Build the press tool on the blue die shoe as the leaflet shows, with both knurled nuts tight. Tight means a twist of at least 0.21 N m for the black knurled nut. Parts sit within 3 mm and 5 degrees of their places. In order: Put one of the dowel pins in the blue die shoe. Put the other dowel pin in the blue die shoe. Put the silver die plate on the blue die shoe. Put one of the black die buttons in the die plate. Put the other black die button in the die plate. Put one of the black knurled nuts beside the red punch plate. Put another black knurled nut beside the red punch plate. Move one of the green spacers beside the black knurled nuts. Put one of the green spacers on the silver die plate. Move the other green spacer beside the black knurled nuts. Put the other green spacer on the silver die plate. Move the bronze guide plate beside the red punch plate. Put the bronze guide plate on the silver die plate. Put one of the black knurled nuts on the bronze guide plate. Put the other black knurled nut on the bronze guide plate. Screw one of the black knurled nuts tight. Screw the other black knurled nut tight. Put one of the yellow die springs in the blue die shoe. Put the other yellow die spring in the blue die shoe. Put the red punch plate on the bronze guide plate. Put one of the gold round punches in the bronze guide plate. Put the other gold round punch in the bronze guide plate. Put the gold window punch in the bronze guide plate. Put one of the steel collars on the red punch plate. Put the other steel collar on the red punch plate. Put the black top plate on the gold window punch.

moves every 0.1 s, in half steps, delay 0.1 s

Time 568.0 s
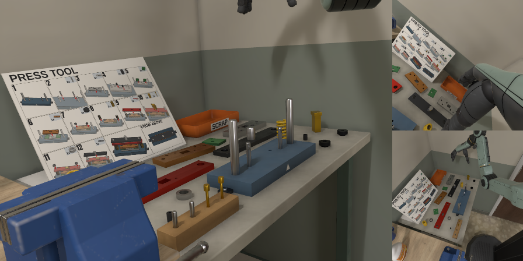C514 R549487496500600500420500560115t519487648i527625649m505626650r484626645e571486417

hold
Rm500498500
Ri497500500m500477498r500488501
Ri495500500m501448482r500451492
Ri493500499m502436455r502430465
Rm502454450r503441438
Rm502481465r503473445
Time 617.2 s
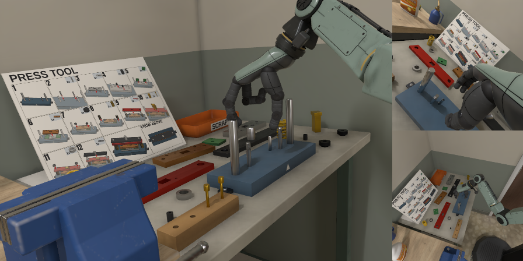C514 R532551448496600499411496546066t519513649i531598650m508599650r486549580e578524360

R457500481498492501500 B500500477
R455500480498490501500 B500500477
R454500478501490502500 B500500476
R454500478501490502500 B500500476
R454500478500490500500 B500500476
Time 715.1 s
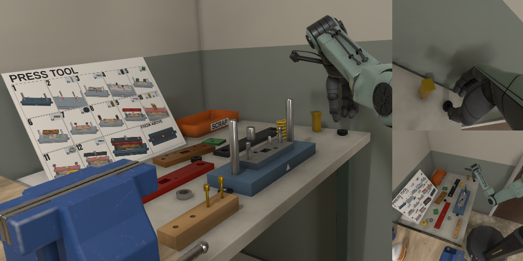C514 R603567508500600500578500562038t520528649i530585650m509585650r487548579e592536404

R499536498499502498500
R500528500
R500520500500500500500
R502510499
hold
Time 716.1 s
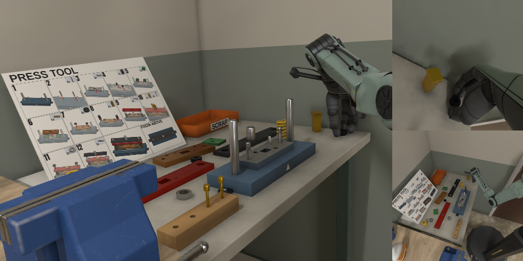C514 R604576508501600500579500562031t520531649i530581650m508582650r487548579e592537402

Rt500504500i500494500m500495500
Rt500504500i500494500m500495500
Rt500504500i500494500m500495500
Rt500502499i500498499m500499499
Rt500506498i500497498m499498498r500500499
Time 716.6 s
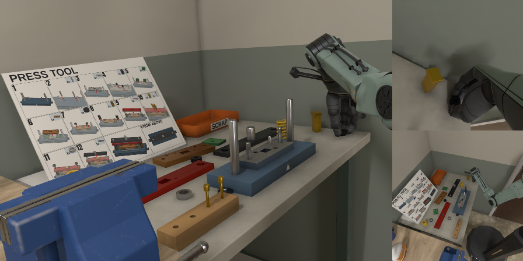C514 R604576508501600500579500562022t520533649i531574651m509576650r487548579e592537402

Rt501511497i499495498m499496498r500500496
Rt501512497
Rm500495499r500500496
Ri499494498m500495498r500500497
Rr500500497
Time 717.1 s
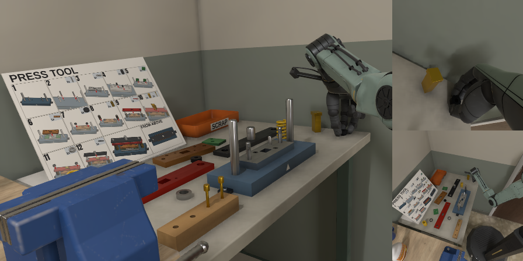C514 R604576508501600500579500562020t520535648i531574650m508576650r487548575e592537402

Rr500501497
R500496500
R500474500r500501497
R500448500
R497422499r500501497
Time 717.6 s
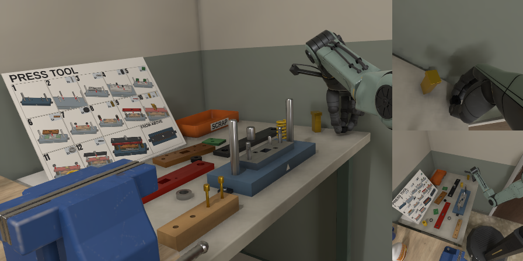C514 R604573508501600500579500562020t520535648i531574650m508576649r487550570e592537403

R490412496
R461426488500498500500
R428450478498494501500r500501499
R407478469498492501500
R398498466498492501500
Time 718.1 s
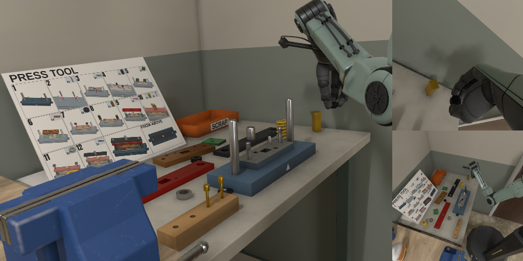C514 R593554504500600500577499564020t520535648i531574650m508576649r487551568e589535406

R396506467498494501500
R398506466498494501500
R398506466498492501500
R398506466500492500500
R396506467498492501500
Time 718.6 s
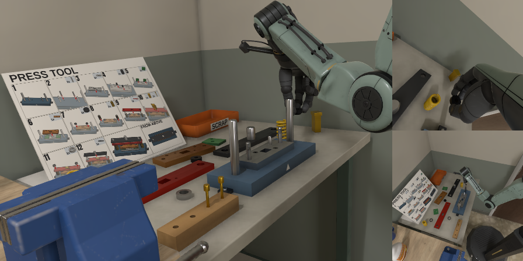C514 R565556495501600500573499569020t520535648i531574650m508576649r487551567e581536402

R396506467499492503500
R398506466499492503500
R399506466498492501500
R398504466498492501500
R398504466499492503500
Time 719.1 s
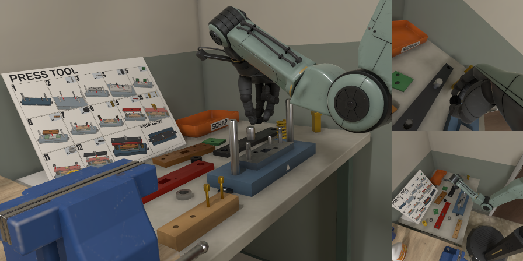C514 R534557484501600500567499574020t520535648i531574650m508576649r487551567e569534400

R399506466499494503500
R399504466501494502500
R399504466500492500500
R400508467498492501500
R418524473499494503500
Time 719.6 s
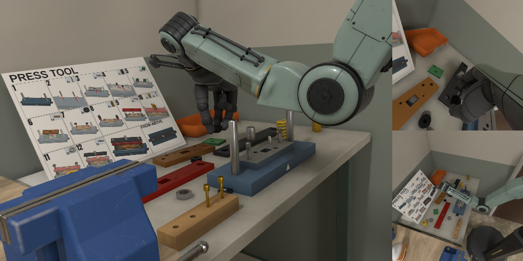C514 R509559475502600500563499578020t520535648i531574650m508576649r487551567e558530399

R438540480499496503500
R465544488499496503500
R488538496
R499524498
R502508499
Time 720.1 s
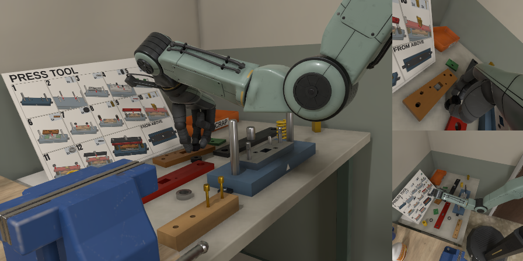C514 R497569471501600499560500580020t520535648i531574650m508576649r487551567e552527398

hold
hold
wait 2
R503500501
hold
hold
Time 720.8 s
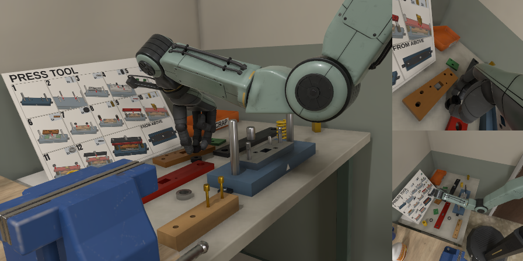C514 R497569471500600500560500580020t520535648i531574650m508576649r487551567e553528398

hold
R500510500
R502518499
R502518499
R502512499
R500506500
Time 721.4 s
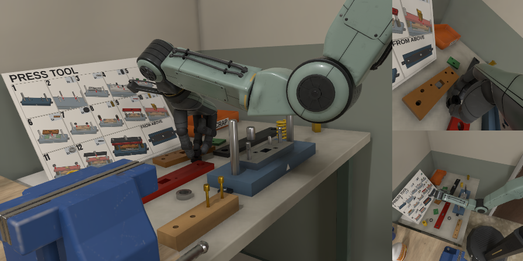C514 R497573471500600500560500580020t520535648i531574650m508576649r487551567e553528398

R500502500
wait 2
Rt500505499i499497499m500498499
Rt501500500i500499500m500499500
Rt500499500i500501500m500501500
hold
Rt500499500i500501500m500501500
Ri500501500m500502500
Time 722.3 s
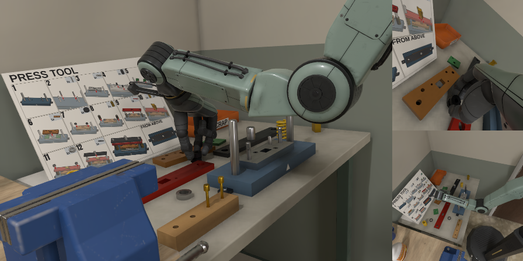C514 R497573471500600500560500580024t520533648i531575650m508577649r487551567e553528398

Rt500495500i500506500m500506500r500500501
Rt500494500i500510500m500507500r500498506
Ri500508500
Rt500499500r500499506
Rr500499506
Rr500499506
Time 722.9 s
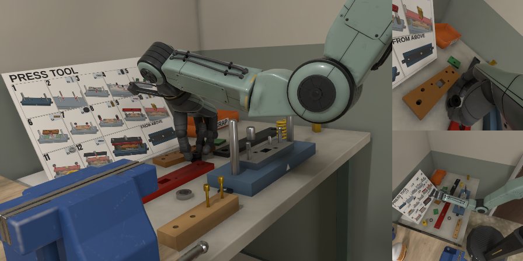C514 R497573471500600500560500580038t520527648i531585650m508584650r487549573e553528397

R500492500
R500476500
R500468500
R500468500
R500478500
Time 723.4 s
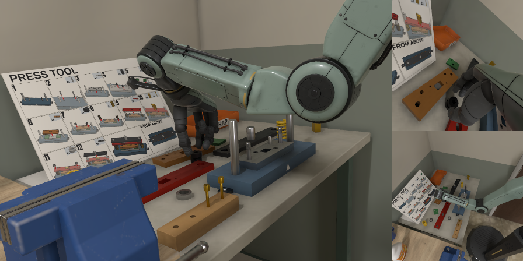C514 R497569471500600500560500580037t520528648i531585650m508584650r487548579e553528398

hold
hold
hold
Rt505502501i500505501m500501501
Rt534518497i502527500m501516504r500499508
Rt557542483i503555490m500549502r498510540
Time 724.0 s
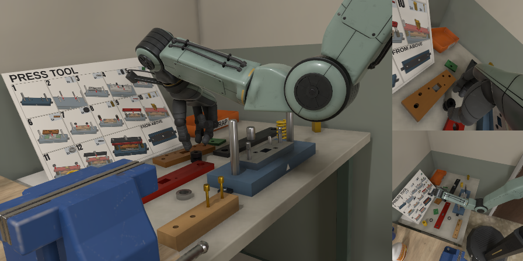C514 R497566471500600500560500580038t523529649i531588651m508585650r487548580e552528398

Rt555563462i503567476m499571490r494559563
Rt523571449i501555469m497572474r492611537
Rt493557455i500529478m498543477r494608498
Rt484532476i500512488m499519486r497562476
Rt491510493i499500501m499503498
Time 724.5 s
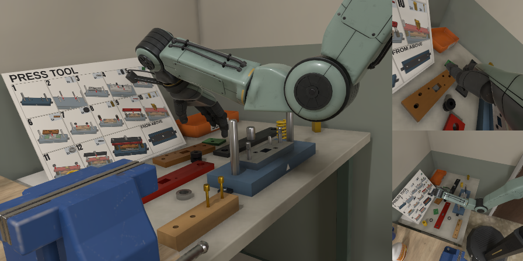C514 R497566471500600500560500580035t578617593i534667620m506674631r478660630e552528398

Rt497492508i492473522m499475515r500493505
Rt493474515i488433535m499419518r502449521
Rt480458514i491405525m501386478r506397500
Rt465449501i497419507m503411446r508398455
Rt467457493i501455496m502461447r507440438
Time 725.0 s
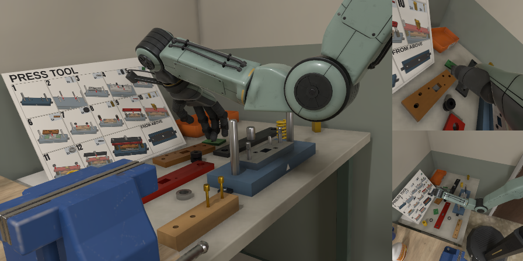C514 R497566471500600499560500580000t557590606i522587654m506571631r482583637e552528398

Rr503484458
Rt488488495i501496499m500499492
Rt493498496i500499500r500500496
R499492498500498500500t498501497i500498499
R494478496500490500500t499500497
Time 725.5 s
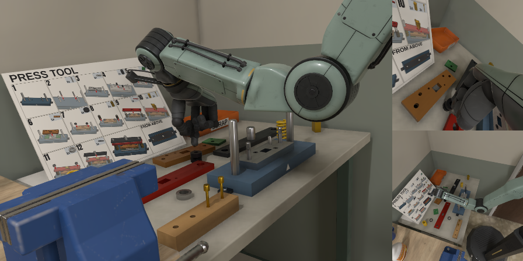C514 R497566471500600500560500580000t529553600i523559649m507553590r487548581e552528398

R488476492500482500500i500499500
R483486485500472500500i500501501
R480498482500466500500t499502498i500501500
R478500483500464500500t499501499
R478500483500464500500
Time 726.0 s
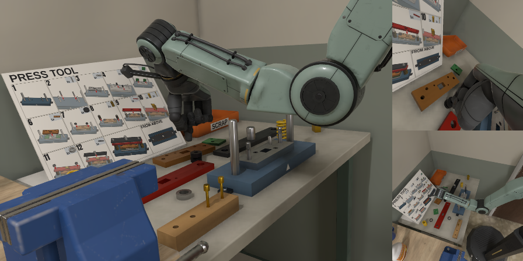C514 R494562468501600500543500590000t528552597i523557649m507553590r487549580e554529395

R478500483500464500500i500502501
R478500483500466500500
R478500483501466502500
R478500483501464502500
R478500483498464501500
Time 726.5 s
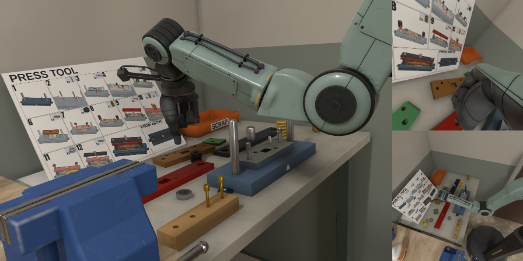C514 R487562464501600500510500600000t527553597i524558649m507553590r487549580e558532391

R478500483498464501500
R478500483501464502500
R478500483501464502500
R480500482498466501500
R480498482498466501500
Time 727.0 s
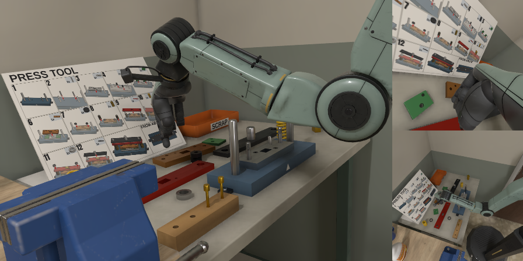C514 R481562459501600500475500597000t527553596i524558649m507553590r487549580e562534389

R478498483499464503500
R478500483501464502500
R478500483500464500500
R478500483498464501500
R478500483498464501500
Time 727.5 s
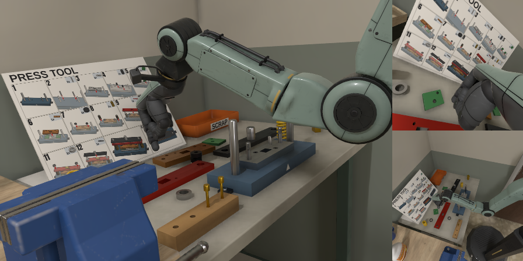C514 R475562453501600500441501581000t527553596i524558649m507553590r487549580e564535389

R479500485499466503500
R481500486499470503500
R487506490500478500500
R491518493500486500500
R494522496
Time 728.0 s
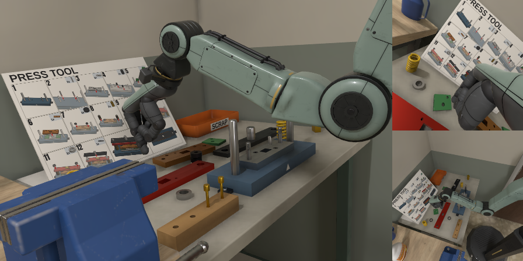C514 R470563450501600500422501563000t527553596i524558649m507553590r487549580e564535390

R499514498498498501500
hold
hold
R500500500
hold
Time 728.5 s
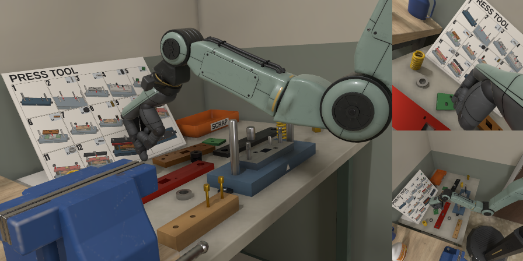C514 R469566449501600499420501560000t527553596i524558649m507553590r487549580e564535390

hold
R500518500
R500536500503498501500
R500540500
R499534498
R499522498
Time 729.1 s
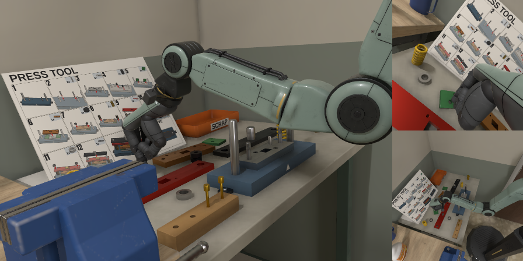C514 R469573449500600500420500560000t527553596i524558649m507553590r487549580e566536389

R500514500
R501508502i499500500
R500512500
R495512504
R490512508i499502501
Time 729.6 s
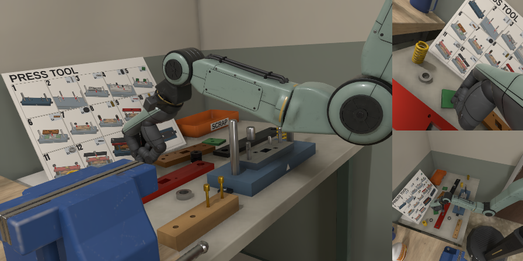C514 R468575450500600501420499560000t527553596i524555648m507553590r487549580e566536389

R487510510i499504501
R485510511i499506502
R486510512
R489508511
R494496507i499506502
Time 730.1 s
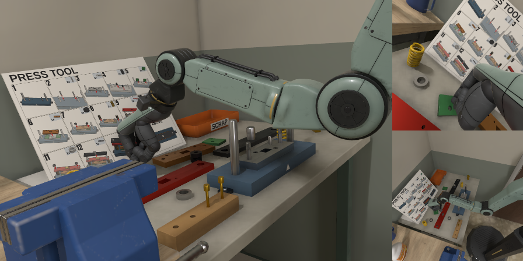C514 R465575452500600501420499560000t527552597i524555648m507553590r487549580e563534391

R497480503
R496466502
R500462500i500498499
R502476499
hold
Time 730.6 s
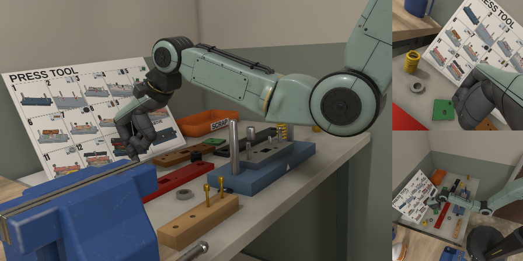C514 R464568453500600501420500560000t527553596i523559649m507553590r487549580e561533393

R500500500i500498500
Ri500498499
R501496497i500498500
R510480492
R520466485i500501501
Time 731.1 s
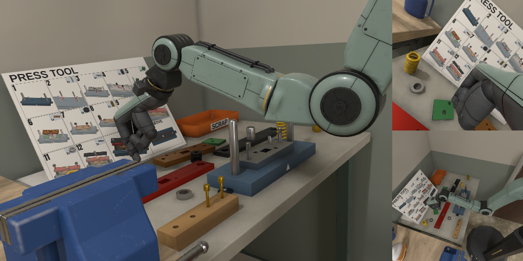C514 R464567453500600500420500560000t527553596i523556648m507553590r487549580e561533393

R522482485
R519508488
R512514493
R503506497
R500502500
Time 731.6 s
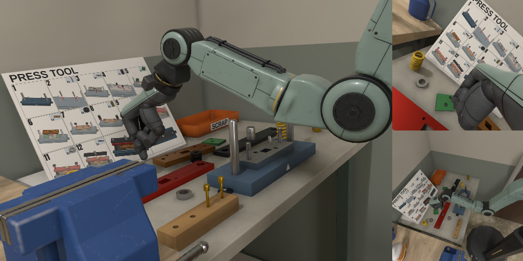C514 R469565450500600501420500560000t527553596i523557649m507553590r487549580e564535390

hold
hold
hold
R499518498
R499536498
R502542499
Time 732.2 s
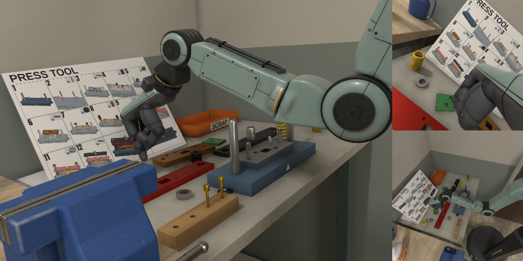C514 R469567449500600500420500560000t527553596i523557649m507553590r487549580e565535390

R502534499
R500522500
R500514500
R500510500
R500510500
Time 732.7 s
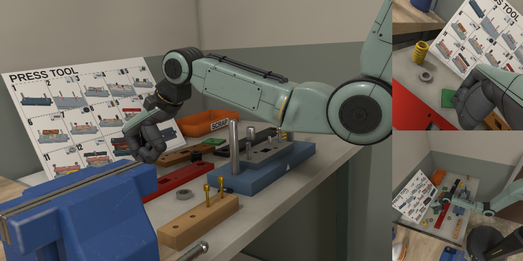C514 R469575449500600500420500560000t527553596i524556649m507553590r487549580e566536389

R495510504i499502501
R490510506
R487510510i499504501
R485510511i499506502
R487508512i498508503
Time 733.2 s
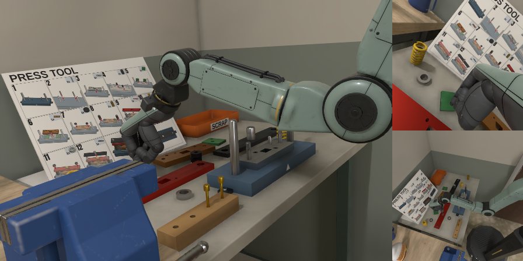C514 R466575451500600500420500560000t527553596i524552647m507553590r487549580e564534391

R489506509
R492494507i498509503
R497480503i499506502
R498466501500502500500
R500462500i500499500
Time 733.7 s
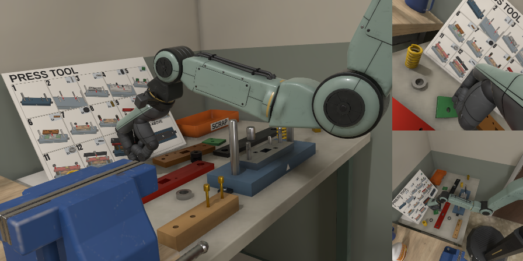C514 R464573453500600500420500560000t527553596i523560650m507553590r487549580e562534392

R500474500i500497499
hold
hold
hold
R511480491
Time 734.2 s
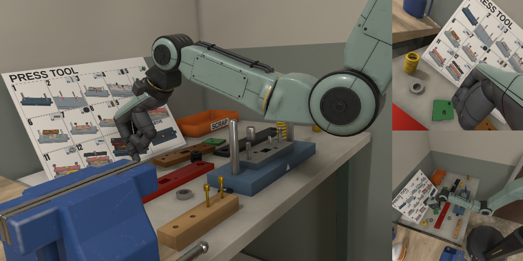C514 R464568453500600500420500560000t527553596i523558649m507553590r487549580e560533393

R521464483
R521482483
R516508487
R510514494
R506506498
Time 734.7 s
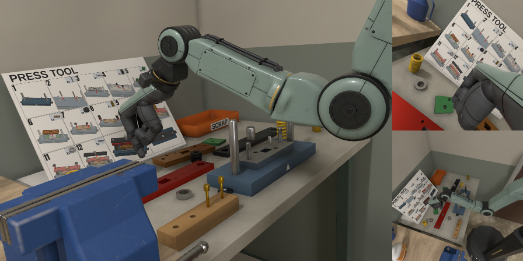C514 R468565450500600500420500560000t527553596i523558649m507553590r487549580e564535390

hold
hold
hold
R500520500
R500538500
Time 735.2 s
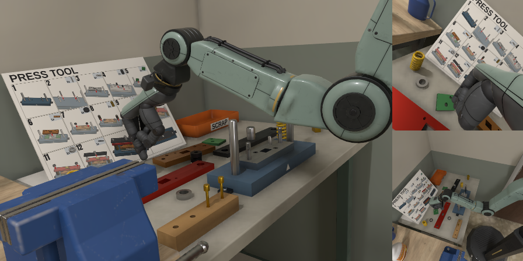C514 R469566449500600500420500560000t527553596i523558649m507553590r487549580e565535390

R500542500
R500534500500498500500
R500524500
R500514500
R500508500
